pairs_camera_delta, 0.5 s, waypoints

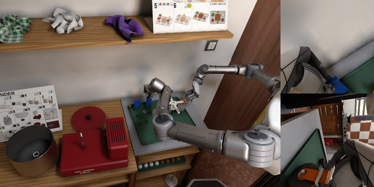R 329 47 1449, -76 59 27, 24 64 -73, 18, tips 15 27 134, 16 73 135, 7 49 68, -11 47 60. L 67 24 1434, -7 73 68, 31 66 -68, 0, tips 17 -39 134, 18 -62 136, 7 -48 71, -11 -44 63. Base. Camera 1915, 7 -73 -67

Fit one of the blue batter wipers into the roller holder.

R: position x=+0 y=+0 z=+0 grip=-16 thumb thumb_x=+7 thumb_y=+29 thumb_z=-9 index index_x=+5 index_y=-28 index_z=-10 middle middle_x=+0 middle_y=-1 middle_z=+1 ring ring_x=+0 ring_y=+0 ring_z=+0 | L: position x=+37 y=-45 z=-63 rotation rx=-0.5 ry=+15.6 rz=+12.9 thumb thumb_x=+2 thumb_y=-15 thumb_z=-5 index index_x=+2 index_y=+15 index_z=-6 middle middle_x=+0 middle_y=-1 middle_z=-3 ring ring_x=+0 ring_y=-1 ring_z=-1 | base forward=+0 left=+0 turn_left=+0.0
